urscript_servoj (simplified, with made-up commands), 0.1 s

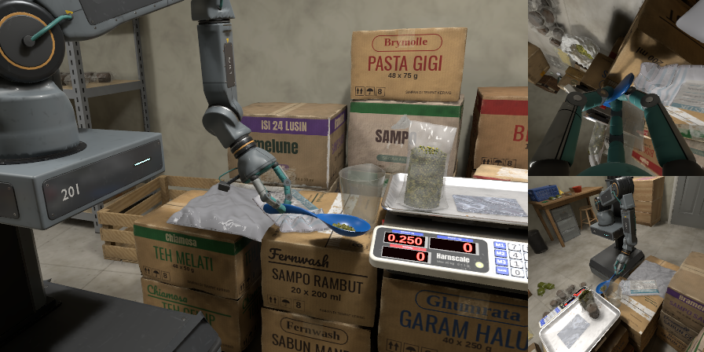R joints -69 64 113 -112 43 70, 365 377 465, 61 -7 -79, 6 100 -4, 0, tips 0 -12 146, 6 4 146, -5 4 146. Torso joints 274. Camera 658 -491 826, -35 89 -30, 93 36 -2
servoj([-1.1993, 1.1221, 1.9706, -1.9598, 0.7494, 1.2297])
rq_move(254)
set_thumb([0.000, -0.012, 0.146])
set_index([0.006, 0.004, 0.146])
set_middle([-0.005, 0.004, 0.146])
set_torso([0.274])

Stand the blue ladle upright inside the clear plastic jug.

servoj([-1.2027, 0.9723, 1.9700, -1.5779, 0.7096, 0.8920])
rq_move(231)
set_thumb([0.000, 0.007, 0.136])
set_index([-0.015, -0.009, 0.129])
set_middle([0.017, -0.010, 0.129])
